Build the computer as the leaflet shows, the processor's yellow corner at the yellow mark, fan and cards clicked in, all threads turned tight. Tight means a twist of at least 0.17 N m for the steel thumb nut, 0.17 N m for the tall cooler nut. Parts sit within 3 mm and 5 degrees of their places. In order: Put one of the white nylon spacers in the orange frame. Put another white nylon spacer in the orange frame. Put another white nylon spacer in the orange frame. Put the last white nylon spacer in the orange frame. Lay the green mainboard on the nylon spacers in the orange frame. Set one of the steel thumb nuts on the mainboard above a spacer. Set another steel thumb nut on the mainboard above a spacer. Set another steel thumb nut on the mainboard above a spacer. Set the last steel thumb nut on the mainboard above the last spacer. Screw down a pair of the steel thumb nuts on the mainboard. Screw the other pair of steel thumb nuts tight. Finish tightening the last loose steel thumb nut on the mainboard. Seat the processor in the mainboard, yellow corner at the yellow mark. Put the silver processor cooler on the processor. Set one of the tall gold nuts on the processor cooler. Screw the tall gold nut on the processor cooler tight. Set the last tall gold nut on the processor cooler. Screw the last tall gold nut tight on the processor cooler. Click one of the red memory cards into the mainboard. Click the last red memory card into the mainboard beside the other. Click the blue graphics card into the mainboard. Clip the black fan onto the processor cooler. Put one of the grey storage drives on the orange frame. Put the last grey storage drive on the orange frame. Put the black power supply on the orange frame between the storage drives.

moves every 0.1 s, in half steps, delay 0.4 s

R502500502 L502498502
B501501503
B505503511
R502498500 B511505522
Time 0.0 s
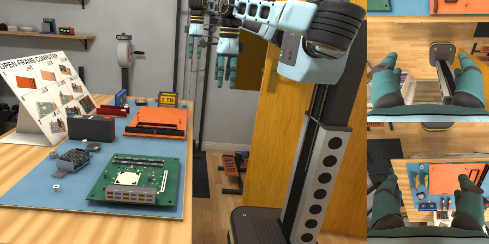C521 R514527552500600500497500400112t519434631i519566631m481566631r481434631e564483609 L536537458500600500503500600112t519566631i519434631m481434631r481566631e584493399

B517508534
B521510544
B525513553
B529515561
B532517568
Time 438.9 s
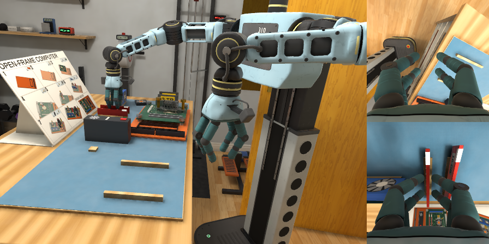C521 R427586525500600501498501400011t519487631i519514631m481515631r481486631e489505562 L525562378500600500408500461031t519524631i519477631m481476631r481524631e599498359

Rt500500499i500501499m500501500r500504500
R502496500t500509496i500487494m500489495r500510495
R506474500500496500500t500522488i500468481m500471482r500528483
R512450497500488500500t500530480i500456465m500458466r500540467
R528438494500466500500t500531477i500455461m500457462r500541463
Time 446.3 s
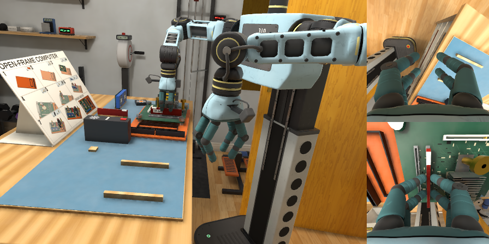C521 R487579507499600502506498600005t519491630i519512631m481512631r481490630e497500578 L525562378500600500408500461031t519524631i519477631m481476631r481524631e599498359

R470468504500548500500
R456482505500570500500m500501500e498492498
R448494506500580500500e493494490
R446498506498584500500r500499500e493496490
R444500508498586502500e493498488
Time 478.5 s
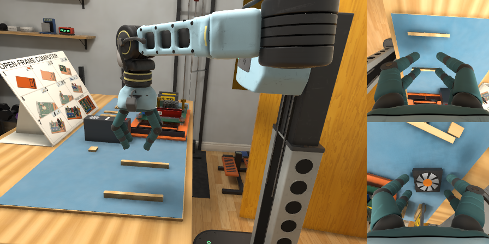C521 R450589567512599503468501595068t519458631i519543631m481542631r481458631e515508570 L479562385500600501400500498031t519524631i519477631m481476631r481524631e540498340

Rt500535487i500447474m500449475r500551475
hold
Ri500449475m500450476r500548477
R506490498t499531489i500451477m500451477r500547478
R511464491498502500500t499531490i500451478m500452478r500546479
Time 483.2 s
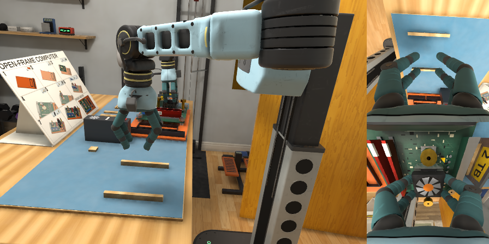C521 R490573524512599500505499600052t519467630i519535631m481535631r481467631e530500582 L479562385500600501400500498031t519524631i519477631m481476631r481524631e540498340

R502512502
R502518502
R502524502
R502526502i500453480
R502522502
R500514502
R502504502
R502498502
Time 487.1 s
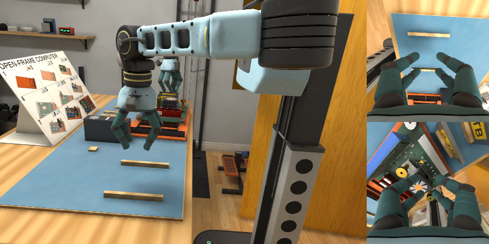C521 R489565535507600493570500572031t518476631i519523630m481517630r481484630e543499588 L479562385500600501400500499031t519524631i519477631m481476631r481524631e540498340

R497498544504586500500t500497502
R499500544504586500500i500511504
R497500544504586500500
R497502544504586500500
R497504544504586500500m500501500
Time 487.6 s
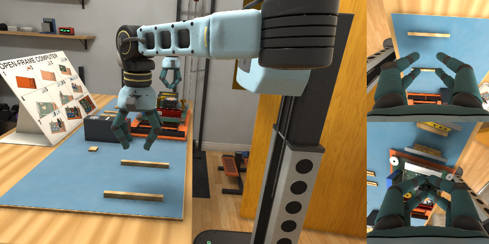C521 R488564545501600493598500518001t518489628i519507627m481507627r481493627e551501590 L479562385500600501400500498031t519524631i519477631m481476631r481524631e540498340

R499506544504584500500
R497508544504584500500
R497512544502584498500
R497516544502586498500
R497518544502586498500
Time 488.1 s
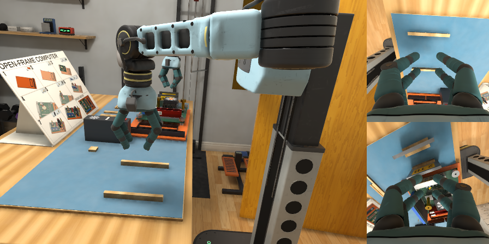C521 R487565554498600496590500457019t518482631i519518631m481517631r481483631e556502591 L479562385500600501400500498031t519524631i519477631m481476631r481524631e540498340

R497520544502586498500
R497520544502584496500
R499522538502574498500
R500526530502558498500
R501524520500540500500
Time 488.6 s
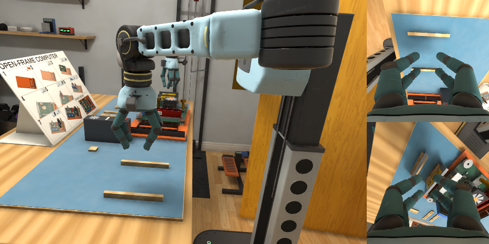C521 R486567563498600499549500413019t518482631i519518631m481517631r481483631e558503591 L479562385500600501400500498031t519524631i519477631m481476631r481524631e540498340

R501514510
R500506504500508500500
hold
hold
hold
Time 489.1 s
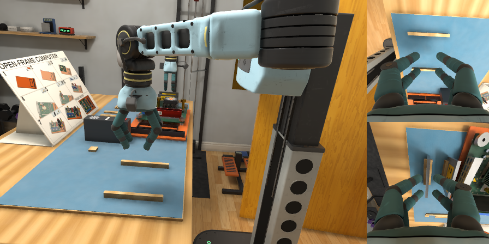C521 R485572571500600500502500400019t518482631i519518631m481517631r481483631e558503591 L479562385500600501400500498031t519524631i519477631m481476631r481524631e540498340

R504516496
R504534494
R504546494
R502546496t500505500i500496500m500495500r500505500
R502534498500500500500
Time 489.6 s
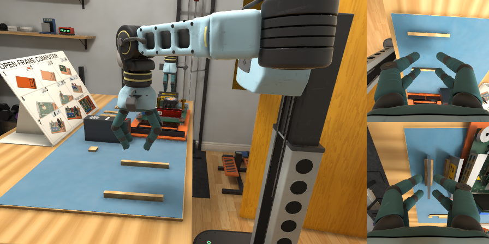C521 R485573572500600500498500400019t518482631i519518631m481517631r481483631e558503591 L479562385500600501400500498031t519524631i519477631m481476631r481524631e540498340

R502522500t500505500i500496500m500495500r500505500
Rt500505500i500496500m500495500r500505500
Rt500505500i500496500m500495500r500505500
Rt500505500i500496500m500495500r500505500
Rt500501500i500496500m500499500r500501500
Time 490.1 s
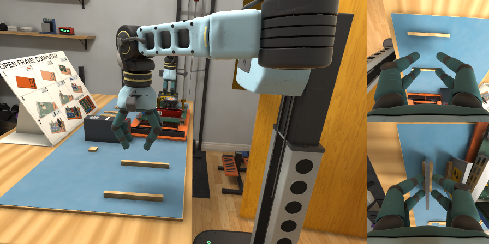C521 R485582571500600500498500400012t518486631i519515631m481514631r481487631e556504591 L479562385500600500400500499031t519524631i519477631m481476631r481524631e540498340

Rt500501500i500499500m500497499r500502499
Rt500513493i500481490m500479489r500521489
R502484500t500525485i500465476m500463474r500537474
R502456498t500532477i500457462m500455460r500544460
R503428488500490500500t500530478i500458463
R506408468500472500500r500543461
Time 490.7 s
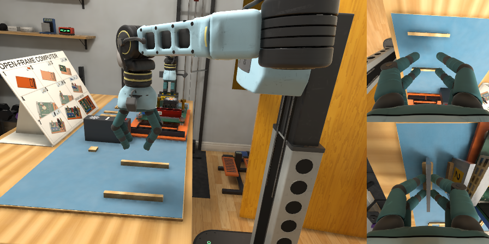C521 R485583571500600500498500400005t518490632i519511631m481511632r481490632e555504591 L479562385500600501400500498031t519524631i519477631m481476631r481524631e540498340

R508402443500450500500t500529479
R509404425500434500500
R510418413500424500500
R510434407502420498500
R510450407500418498500
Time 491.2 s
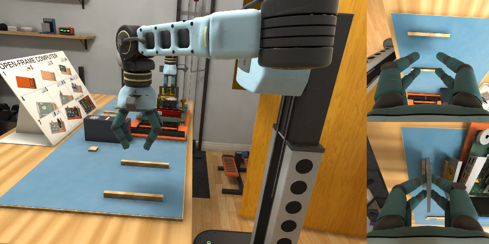C521 R485573569500600500504500400000t518493630i519509630m481509631r481493631e557503591 L479562386500600500400500499031t519524631i519477631m481476631r481524631e540498340

R510466409500418498500
R512480411500418498500
R512490411500418500500e449488485
R512496409498418500500e445484482
R512498409498420500500
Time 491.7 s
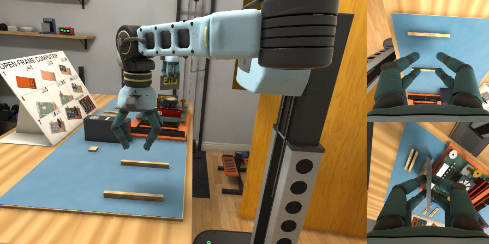C521 R487558554500600501547501412000t518493630i519509630m481509631r481493631e553502590 L479562385500600500400500498031t519524631i519477631m481476631r481524631e540498340

R512498409498420500500
R512500409500420500500
R512500409500418500500
R512500409500418498500
R512498409498418498500
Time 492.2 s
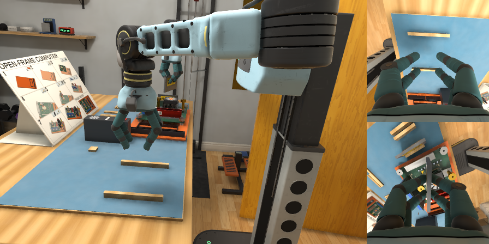C521 R488555533500600501591501459000t518493630i519509630m481509631r481493631e542499588 L479562385500600500400500498031t519524631i519477631m481476631r481524631e540498340

R512498409498420500500
R512500409498420500500t500528480m500456459e432490449
R512500411498420500500e434488442
R510504413498420500500
R510508415498420500500
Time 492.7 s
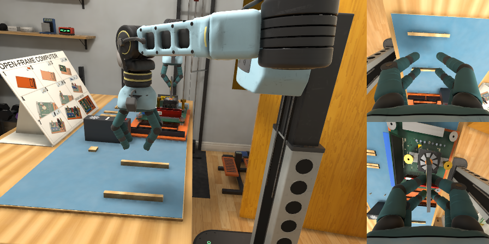C521 R490555514500600501599500516000t518493630i519509630m481509631r481493631e528497580 L479562385500600500400500498031t519524631i519477631m481476631r481524631e540498340

R510520413498420500500
R512536409498420500500
R512552409498420500500
R512568411498420500500
R510570419498428500500
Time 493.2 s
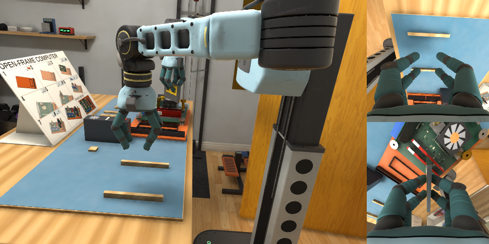C521 R492555497500600501577499563000t518493630i519509630m481508631r481493631e514496568 L479562385500600500400500498031t519524631i519477631m481476631r481524631e540498340

R509564433498438500500
R507546453498456502500
R504526476
R503512492
hold
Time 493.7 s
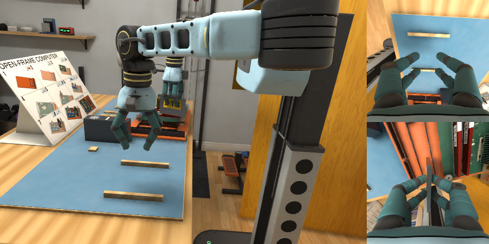C521 R494565478501600501530499595000t518493630i519509630m481508631r481493631e502501552 L479562385500600501400500498031t519524631i519477631m481476631r481524631e540498340

hold
hold
hold
hold
R502498504
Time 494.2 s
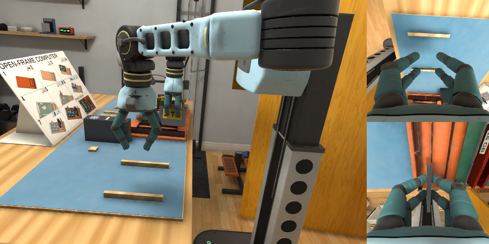C521 R495572470500600501506499600000t518493630i519509630m481508631r481493631e500504545 L479562385500600501400500499031t519524631i519477631m481476631r481524631e540498340

R500498506
Rt500528481
hold
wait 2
R501500486502498494500
R498500470503498488500
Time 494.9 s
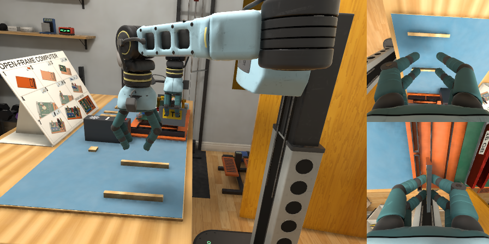C521 R495572471500600500506500600000t518493630i519509630m481508631r481493631e500504546 L479562385500600501400500498031t519524631i519477631m481476631r481524631e540498340

R495502460505498484500
R493502462505498486500
R496506476503498490500
R499508490
R502512500
R502514502
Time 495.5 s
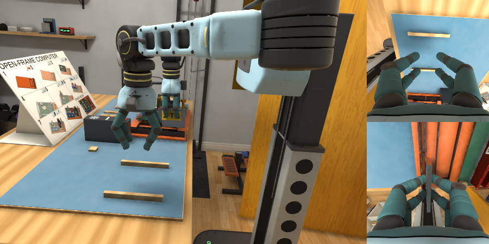C521 R494573466506600503505497600000t518493630i519509630m481508631r481493631e499505541 L479562385500600501400500498031t519524631i519477631m481476631r481524631e540498340

R500510502
R498506502500500504500
R500504502501500508500
R504504502499500510500
R508506501499500512500
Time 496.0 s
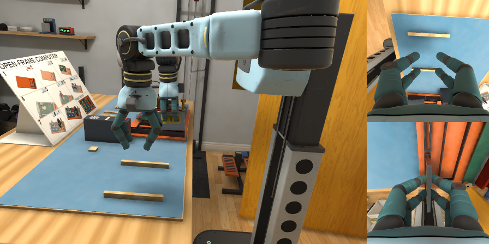C521 R493575464510599504504496600000t518493630i519509630m481508631r481493631e498507537 L479562385500600501400500499031t519524631i519477631m481476631r481524631e540498340

R508508501501500510500e500494498
R506508502501500508500e498494494 Le498496500
R506508502
Rt500527482i500458462m500456458
hold
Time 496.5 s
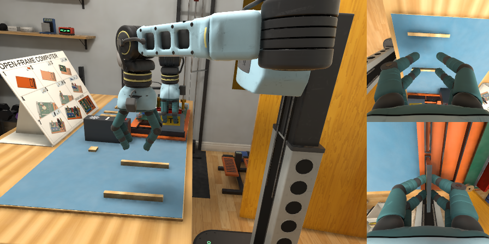C521 R493576464504600504504496600000t518493630i519509630m481508631r481493631e498507537 L479562385500600501400500498031t519524631i519477631m481476631r481524631e540498340

hold
R502506502
R502512502
R502516502
R502512502
R502508502
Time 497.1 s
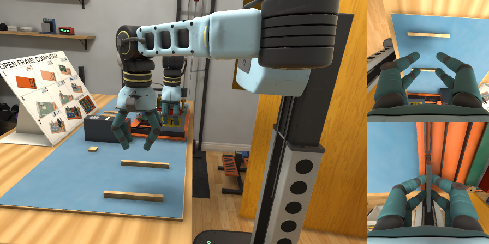C521 R494578464501600504504496600000t518493630i519509630m481508631r481493631e497506536 L479563385500600501400500498031t519524631i519477631m481476631r481524631e540498340

hold
hold
Rt500521488i500465474m500463472r500535473
Rt500508496i500486493m500485493r500514493
Rt500499500i500501500m500501500r500499500
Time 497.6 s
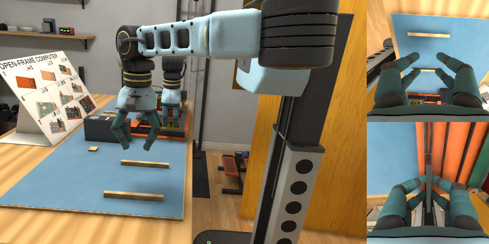C521 R494580464502600504504496600000t518493630i519509630m481508631r481493631e497507536 L479563385500600501400500499031t519524631i519477631m481476631r481524631e540498340

Rt500497500i500503500m500503500r500497500
Rt500496500i500505500m500505500r500496500
Ri500503500
hold
Rt500498500m500502500r500497500
Rt500498501r500497500
Rt500497501i500501501
R502494502
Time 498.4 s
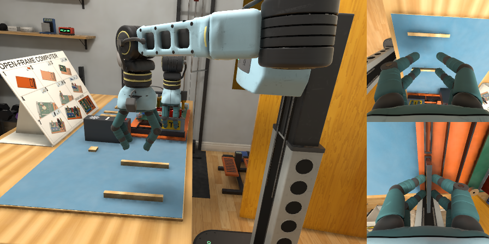C521 R494580464502600504504496600008t518489630i519513630m481513631r481489631e497507536 L479563385500600501400500498031t519524631i519477631m481476631r481524631e540498340

R502468502
R502440504500504500500t500497500i500503500m500502500r500497500
R499422516500516500500
R500422532500530500500m500502500r500498500
R496444554500552500500
R495470573500568500500
